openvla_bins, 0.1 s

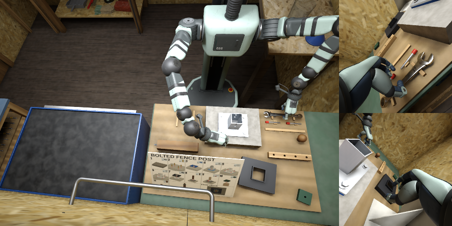R 256 139 946, 41 44 80, 88 6 -48, 15, tips 13 20 105, 13 59 106, 6 37 62, -8 34 56. L 651 4 1112, 8 40 91, 12 -91 39, 20, tips 14 -17 90, 14 -62 92, 5 -37 62, -8 -34 56. Base. Camera 1136, -9 -38 -92

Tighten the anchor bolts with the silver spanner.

128 128 128 128 128 128 49 128 128 128 128 128 128 128 128 128 128 128 128 128 130 135 128 128 128 64 128 128 128 128 128 128 128 128 128 128 128 128 128 128 128
